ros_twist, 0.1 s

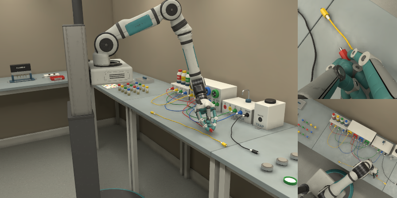R 517 -240 35, -2 -64 -77, 2 77 -64, 18, tips 0 30 95, 13 -5 150, -3 -8 132, 6 -11 113, -13 -3 150. Base. Camera -125 -1477 578, 25 93 -27, 96 -27 -3

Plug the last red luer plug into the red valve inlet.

twist: {linear: {x: -0.154, y: 0.016, z: 0.008}, angular: {x: 0.06, y: 0.06, z: -0.29}}
gripper: {position: 0.020}
thumb: {thumb_x: 0.000, thumb_y: 0.000, thumb_z: 0.000}
index: {index_x: 0.000, index_y: 0.000, index_z: 0.000}
middle: {middle_x: 0.000, middle_y: 0.000, middle_z: 0.000}
ring: {ring_x: 0.000, ring_y: 0.000, ring_z: 0.000}
little: {little_x: 0.000, little_y: 0.000, little_z: 0.000}
cmd_vel: {linear: {x: 0.000, y: 0.000}, angular: {z: 0.00}}
